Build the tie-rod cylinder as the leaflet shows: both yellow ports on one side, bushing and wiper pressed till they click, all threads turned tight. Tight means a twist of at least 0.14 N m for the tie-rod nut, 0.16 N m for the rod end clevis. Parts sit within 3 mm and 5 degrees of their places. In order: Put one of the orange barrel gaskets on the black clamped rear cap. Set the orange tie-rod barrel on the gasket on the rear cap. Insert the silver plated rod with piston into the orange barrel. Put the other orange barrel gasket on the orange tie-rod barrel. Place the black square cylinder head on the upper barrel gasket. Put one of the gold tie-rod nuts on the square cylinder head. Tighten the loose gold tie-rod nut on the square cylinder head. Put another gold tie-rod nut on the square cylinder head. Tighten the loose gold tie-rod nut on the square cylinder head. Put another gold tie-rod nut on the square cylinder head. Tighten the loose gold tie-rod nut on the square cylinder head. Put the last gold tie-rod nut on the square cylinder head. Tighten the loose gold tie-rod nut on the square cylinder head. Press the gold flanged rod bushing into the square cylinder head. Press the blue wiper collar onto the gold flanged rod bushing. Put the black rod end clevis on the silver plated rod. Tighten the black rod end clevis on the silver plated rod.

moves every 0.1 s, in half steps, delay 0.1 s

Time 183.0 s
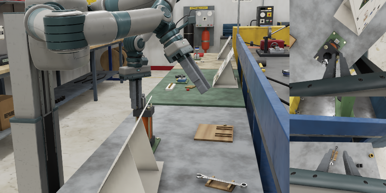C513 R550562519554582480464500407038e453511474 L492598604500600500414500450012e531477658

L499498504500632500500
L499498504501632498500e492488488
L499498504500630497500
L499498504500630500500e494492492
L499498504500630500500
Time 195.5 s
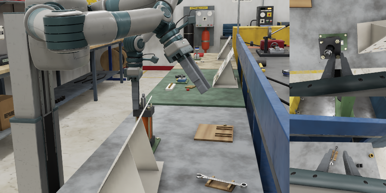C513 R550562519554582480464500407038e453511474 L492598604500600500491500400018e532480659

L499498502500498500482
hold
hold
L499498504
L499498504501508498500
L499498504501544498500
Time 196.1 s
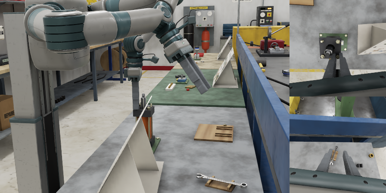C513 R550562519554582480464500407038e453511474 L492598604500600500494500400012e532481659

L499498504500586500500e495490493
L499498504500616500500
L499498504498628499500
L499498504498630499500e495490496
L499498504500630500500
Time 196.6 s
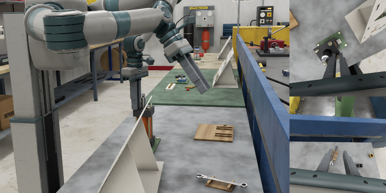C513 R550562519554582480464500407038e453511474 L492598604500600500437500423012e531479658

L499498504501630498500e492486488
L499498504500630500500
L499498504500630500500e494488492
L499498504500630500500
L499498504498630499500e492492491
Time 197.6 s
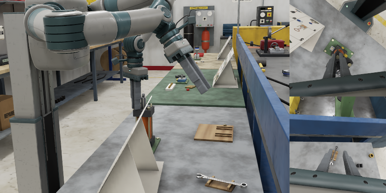C513 R550562519554582480464500407038e453511474 L492599604500600500457500590012e529475655

L499498504500630500500
L499498504501630498500e494492492
L499498504501630498500
L499498504500630497500e494492492
L499498504498630499500
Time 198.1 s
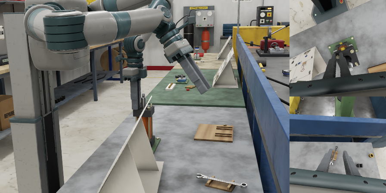C513 R550562519554582480464500407038e453511474 L492599604500600500553500585012e528473654

L499498504498630499500e495492493
L499498504500630500500
L499498504500630500500e495494493
L499498504500630500500
L499498504498622499500e495494496
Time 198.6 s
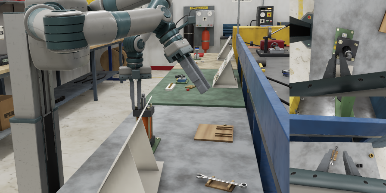C513 R550562519554582480464500407038e453511474 L492599604500600500600500500012e527471653

L499498504500584497500
L499498504500542497500
hold
hold
hold
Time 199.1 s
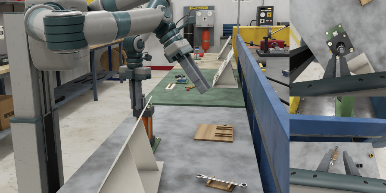C513 R550562519554582480464500407038e453511474 L492599604500600499584500445012e526470652

L499498504500500500510
L499498504500500500506
hold
hold
L497498503500492500500
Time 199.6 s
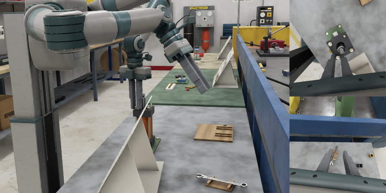C513 R550562519554582480464500407038e453511474 L492599604500600500583500445018e526470652

L497498503500454500500
L497498503500412500500e503508503
L499500502500384500500
L499500502500374500500e505506504
L499498502500370500500
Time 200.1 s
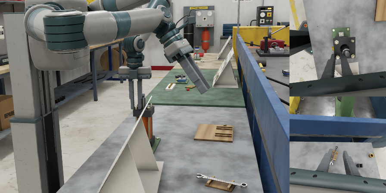C513 R550562519554582480464500407038e453511474 L492599604500600500600500495018e527471653

L497498503500370500500
L497498503500370500500e506510505
L497500503500370500500
L499498502500370500500e505506504
L499498502500370500500
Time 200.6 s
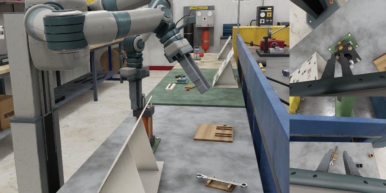C513 R550562519554582480464500407038e453511474 L492599604500600500558500582018e528473654

L497498503498370499500e505508507
L497500503498372499500e505510504
L497500503499372502500
L497498503499370502500e506510508
L497498503500370500500
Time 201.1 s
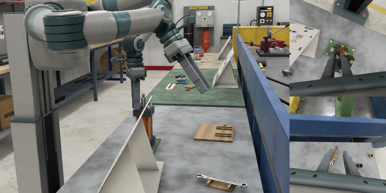C513 R550562519554582480464500407038e453511474 L492599604500600500462500592018e529474655

L499498502500370500500
L499498502500370500500e505512507
L499498502498370499500
L497498503498370499500e505506507
L497500503498372499500
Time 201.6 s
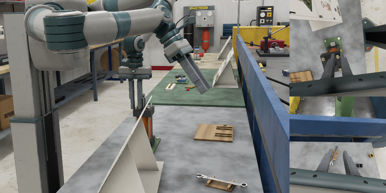C513 R550562519554582480464500407038e453511474 L492598604500600500401500517018e530476656

L497500503500372500500e506512505
L497500503500370500500
L499498502500370500500e506512508
L499498502500370500500
L499498502500370500500e506512508
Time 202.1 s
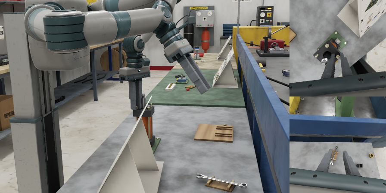C513 R550562519554582480464500407038e453511474 L492599604500600500433500426018e531479658

L497498503498378499500
L497500503498416499500
L497500503500458500500
hold
L499498502500498500482
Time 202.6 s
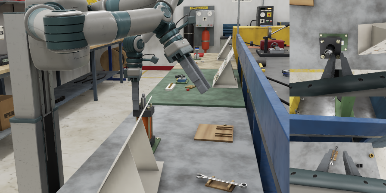C513 R550562519554582480464500407038e453511474 L492599604500600500494500400018e532481659

hold
L499498504
hold
L499498504500508500500
L499498504500544500500e498494499
L499498504500588500500
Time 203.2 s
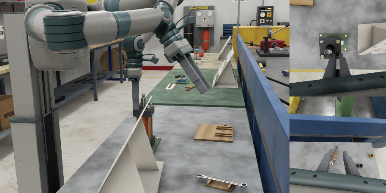C513 R550562519554582480464500407038e453511474 L492599604500600500491500400012e532481659

L499498504500618500500e494486492
L499498504500628500500
L499498504500630500500e494486492
L499498504498630499500
L499498504498630499500
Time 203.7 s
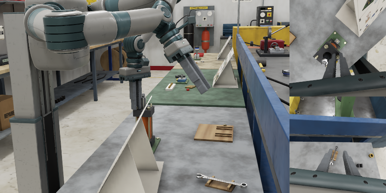C513 R550562519554582480464500407038e453511474 L492599604500600500417500445012e531479658

L499498504498630499500e495490496
L499498504500632500500
L499498504500632500500e492488491
L499498504501632498500
L499498504501630498500e494490489
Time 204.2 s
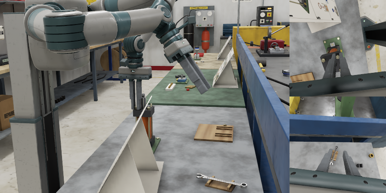C513 R550562519554582480464500407038e453511474 L492599604500600500409500542012e530476656

L499498504500630500500
L499498504500630500500e495490493
L499498504500630500500
L499498504498630499500e492492491
L499498504498630499500
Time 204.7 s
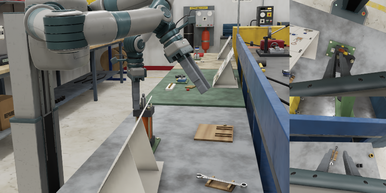C513 R550562519554582480464500407038e453511474 L492599604500600500487500599012e529474655

L499498504500630497500
L499498504500630497500e495494493
L499498504501630498500
L499498504501630498500e494492492
L499498504501630498500
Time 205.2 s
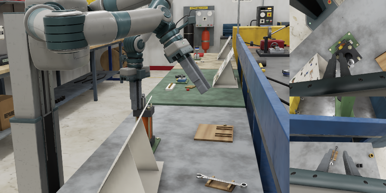C513 R550562519554582480464500407038e453511474 L492599603500600500577500564012e528473654

L499498504500630500500e494492492
L499498504500630500500
L499498504498630499500e495492493
L499498504500622497500
L499498504500584497500
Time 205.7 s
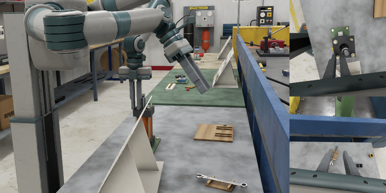C513 R550562519554582480464500407038e453511474 L492599603500600500595500469012e527471652

L499498504501542498500
hold
hold
L499498504500500500500
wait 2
L499498504500498500510
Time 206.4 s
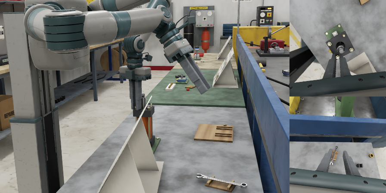C513 R550562519554582480464500407038e453511474 L492599603500600500583500444012e526471652

L499498504500498500506
L497498503500492500500
L497498503500456500500
L496498502500414500500e502504501
L499498502500384500500
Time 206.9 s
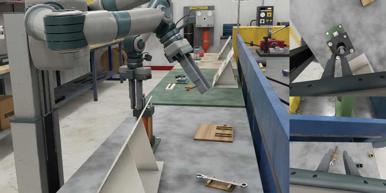C513 R550562519554582480464500407038e453511474 L492599604500600500587500451018e527471652

L499500502500372500500
L497500503500370500500e505508504
L499500504500370500500
L497500503500370500500
L499498502500370500500e506510505
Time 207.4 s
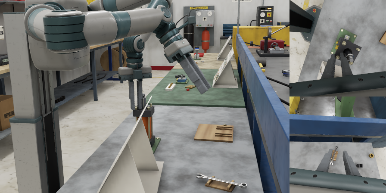C513 R550562519554582480464500407038e453511474 L492599604500600500591500542018e527472653

L499498502500370500500
L497498503500370500500e505504507
L497500503500370500500
L497500503498372499500
L497498503498372499500e508508509
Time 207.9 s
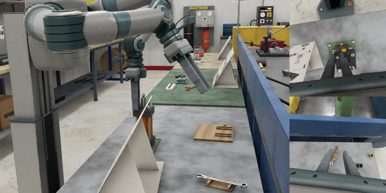C513 R550562519554582480464500407038e453511474 L492599604500600500512500599018e528473654

L497498503497370500500
L497498503499370502500e506510508
L497500503500370500500
L499498502500370500500e505510504
L499498502500370500500
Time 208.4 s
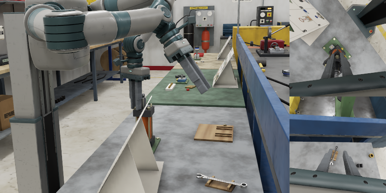C513 R550562519554582480464500407038e453511474 L492599604500600500423500564018e529476656

L499498502500370500500e506512508
L497500503500372500500
L497500503498372499500e506510508
L497500503498370499500
L499498502498370499500e506512508
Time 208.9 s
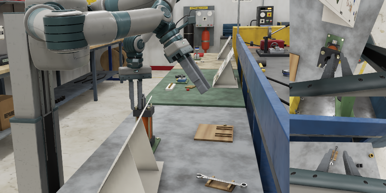C513 R550562519554582480464500407038e453511474 L492599604500600500405500469018e531478657

L499498502500370500500
L499498502500370500500e506512508
L497500503500378500500
L499500504500416500500
L499498504500458500500
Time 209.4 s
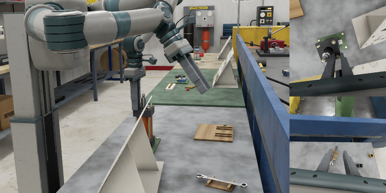C513 R550562519554582480464500407038e453511474 L492599604500600500475500403018e532481659

hold
L499498502500498500482
hold
hold
hold
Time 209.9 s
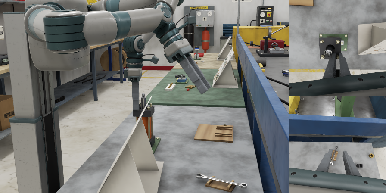C513 R550562519554582480464500407038e453511474 L492599604500600500493500400012e532482659

L499498504500508500500e497498495
L499498504500544500500e497492495
L499500504500586500500
L499500504500614500500e495490493
L499498504500624500500
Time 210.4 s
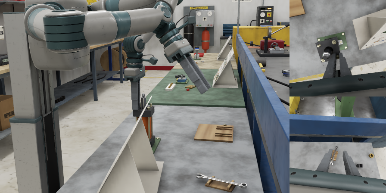C513 R550562519554582480464500407038e453511474 L492599604500600500461500408012e532481659

L498498506498628499500e492490491
L498498506498628499500
L498500506498628499500e494488492
L498500506500628500500
L499500504501630498500
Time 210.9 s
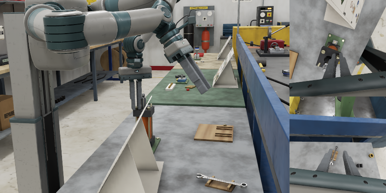C513 R550562519554582480464500407038e453511474 L492599603500600499402500481012e531478657

L499500504501630498500e494492489
L499498504501628498500
L499498504501628498500e494490492
L499498504501628498500
L499498504501628498500e495488493
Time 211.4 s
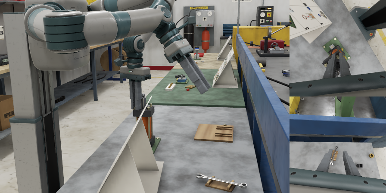C513 R550562519554582480464500407038e453511474 L492599603500600500431500572012e529476656

L499498504500628500500
L499498504500628500500e494490492
L499498504500628500500
L499500504500626497500e495488493
L499498504500626497500
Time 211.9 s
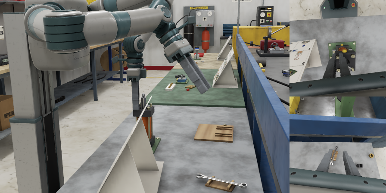C513 R550562519554582480464500407038e453511474 L492599604500600500523500597012e528474654

L499498504501628498500e494492489
L499498504501628498500
L499498504501628498500e495490493
L499498504500628500500
L499498504500628500500e494492492
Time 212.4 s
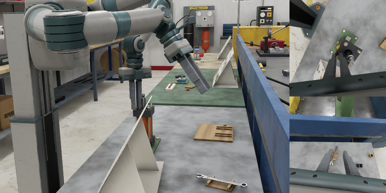C513 R550562519554582480464500407038e453511474 L492599604500600500594500534012e527472653

L499498504498626499500
L499498504498620499500
L499498504500584500500
L499498504501544498500
hold
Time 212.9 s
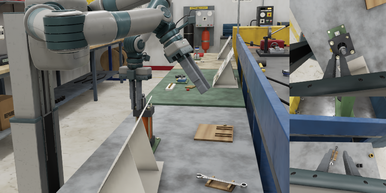C513 R550562519554582480464500407038e453511474 L492599604499600500589500454012e527471653

hold
hold
L497498503500502500510
L497498503500502500507
hold
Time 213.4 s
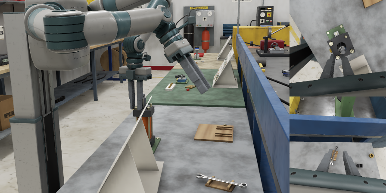C513 R550562519554582480464500407038e453511474 L492599604500600500587500451022e527471652

hold
hold
hold
L497472503500488500500e493476508
L499444504500476500500
R497496503 L499416504498466499500
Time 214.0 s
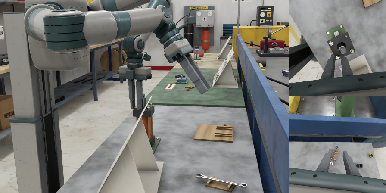C513 R550562519554582480464500407038e453511474 L492598604500600500588500452019e526470652

L499406504500462500500
L508412509500468500500e486440546
L525426517500474500500e491454553
L555450534500468500500e504468575
L586468550500452500500e526502604
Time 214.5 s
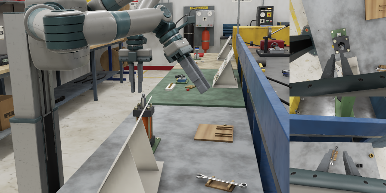C513 R550562519554582480464500407038e453511474 L494580605500600500597499475019e523455661

L610488566499426502500e536528618
L622504573502404501500e532530612
L623516575502388501500e527538600
L622522570500382500503e524544595
L620528569501382498500e529568599
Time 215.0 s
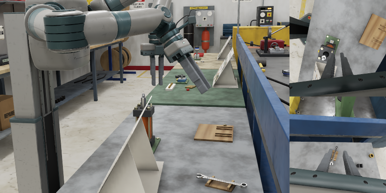C513 R550562519554582480464500407038e453511474 L517577618499600500594501534019e528458685

L622532570501382498500e525572590
L622538570501382498500e522580585
L622540570501382498500e517574570
L619546571501382498500e515580563
L617548569501382498504
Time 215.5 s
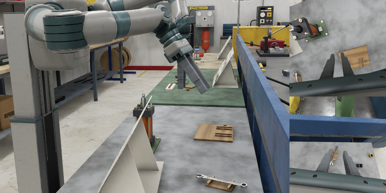C513 R550562519554582480464500407038e453511474 L545585633499600500529500596022e533474706

L616552568500382497500e510574538
L615554565500382497500e509578529
L613560565500382497500e510576516
L611564564501382498500e510566498
L608570561501382498500e513564479
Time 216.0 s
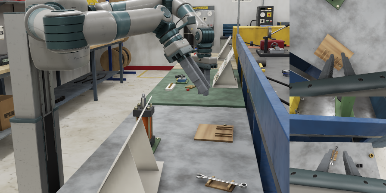C513 R550562519554582480464500407038e452511474 L571597648499600500441499581026e535490715

L604576558500386497500e513566469
L593582551500402497500e512576465
L580584542500422497500
L559582530500446497500
L538576520501468496500
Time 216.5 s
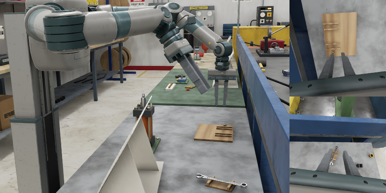C513 R550562519554582480464500407038e452511474 L594615661498600500401498512026e538505710

L519566509
L509550502500496497500
L501530498
hold
hold
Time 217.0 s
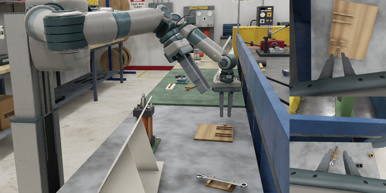C513 R550562519554582480464500407038e452511474 L599628664499600500400499497026e538517705

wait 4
L497498500
hold
hold
L496518502
L497538503501500498500
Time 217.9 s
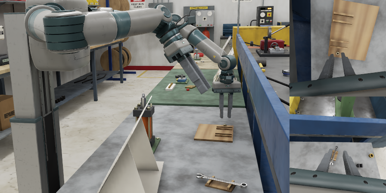C513 R550562519554582480464500407038e452511474 L599629663499600500400499498026e538518705

L497548503
L499542502
L497534500
L496524502498500499500
L496514502
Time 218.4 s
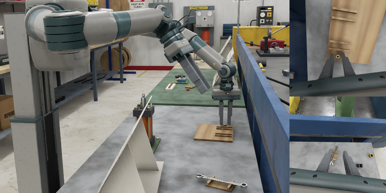C513 R550562519554582480464500407038e452511474 L599639664500600500400500498026e537525702

hold
hold
L499498502500500500474
hold
hold
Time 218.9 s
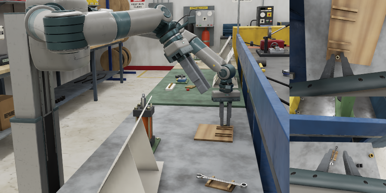C513 R550562519554582480464500407038e452511474 L599640664500600500400500498012e537526702

hold
hold
hold
L496470502
L490440499500498500500
L472412489500488500500e503438537
